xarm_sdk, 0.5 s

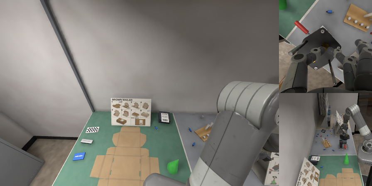R 402 -313 241, 14 9 -99, 84 -54 7, 3, tips 0 -13 173, 30 95 176, 0 14 177, -30 96 176. Base. Camera 20 181 903, 76 22 -62, 28 -96 0
arm.set_servo_cartesian([401.9, -312.9, 240.7, 175.9, -8.5, 57.6])
arm.set_gripper_position(19)
arm.move_thumb(0.0, -12.8, 172.6)
arm.move_index(30.3, 95.3, 175.9)
arm.move_middle(0.0, 13.9, 177.0)
arm.move_ring(-30.3, 95.6, 175.6)
base.move(0.0, 0.0, 0.0)

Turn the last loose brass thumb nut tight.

arm.set_servo_cartesian([407.9, -307.9, 251.3, 176.1, -8.3, 59.5])
arm.set_gripper_position(91)
arm.move_thumb(0.0, -21.6, 176.1)
arm.move_index(30.3, 120.6, 160.0)
arm.move_middle(0.0, 19.3, 178.0)
arm.move_ring(-30.3, 123.1, 157.8)
base.move(0.3, 0.0, 0.1)
